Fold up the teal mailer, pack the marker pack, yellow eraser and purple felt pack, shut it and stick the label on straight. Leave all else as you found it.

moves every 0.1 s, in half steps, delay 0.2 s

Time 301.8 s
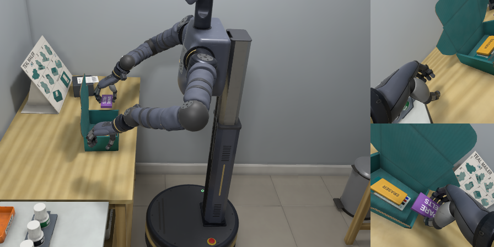C533 R414738656500600500401500486049t514514624i521578625m504578625r487578622l472590609e462697740 L427729557480598506595521475039t515480625i521426625m505426625r487425622l472424609e512653497

R512506397e468528401
R509504405t501512499r500499500e474520410
R498504431e482510434
R485500461497502501500
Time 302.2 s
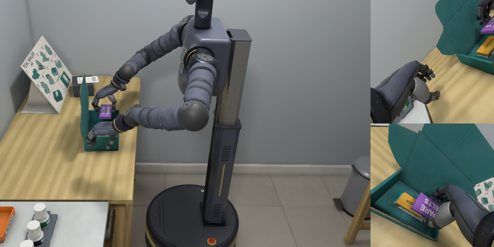C533 R417739634500600501401500486049t514514624i521578625m504578625r487578622l472590609e454704719 L427729557480598506595521475039t515480625i521426625m505426625r487425622l472424609e512653497

R486500485
R495500497500500500500
hold
hold
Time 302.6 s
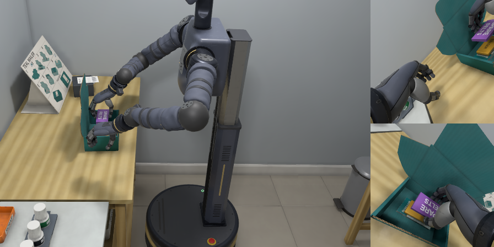C533 R415739626500600500401500487049t515514624i521578625m504578625r487578622l472590609e451706709 L427729557480598506595521475039t515480625i521426625m505426625r487425622l472424609e512653497

hold
R500522500
R501546503
R501558503
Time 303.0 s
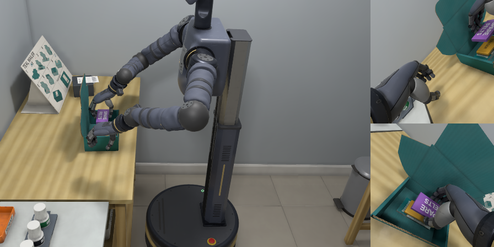C533 R415740626500600500401500487049t515514624i521578625m504578625r487578622l472590609e451706708 L427729557480598506595521475039t515480625i521426625m505426625r487425622l472424609e512653497

R500558500
R501548498
R503534499e506506502
R500516500
